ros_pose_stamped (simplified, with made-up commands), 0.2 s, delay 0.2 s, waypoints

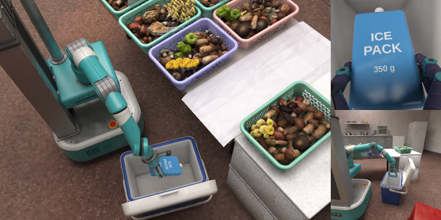R 213 -503 326, 26 -8 -96, -19 -98 3, 87, tips 0 -53 122, 10 47 123, -10 48 123. Camera 131 -1092 1773, 12 51 -85, 93 -37 -8
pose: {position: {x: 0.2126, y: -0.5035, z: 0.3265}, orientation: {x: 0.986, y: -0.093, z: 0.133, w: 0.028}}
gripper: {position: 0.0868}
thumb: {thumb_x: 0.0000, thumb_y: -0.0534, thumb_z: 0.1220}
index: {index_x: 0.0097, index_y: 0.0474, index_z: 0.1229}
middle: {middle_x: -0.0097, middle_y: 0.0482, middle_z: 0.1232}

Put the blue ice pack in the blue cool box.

pose: {position: {x: 0.2127, y: -0.5035, z: 0.3104}, orientation: {x: 0.986, y: -0.095, z: 0.137, w: 0.028}}
gripper: {position: 0.0720}
thumb: {thumb_x: 0.0000, thumb_y: -0.0215, thumb_z: 0.1217}
index: {index_x: 0.0097, index_y: 0.0175, index_z: 0.1208}
middle: {middle_x: -0.0097, middle_y: 0.0202, middle_z: 0.1221}
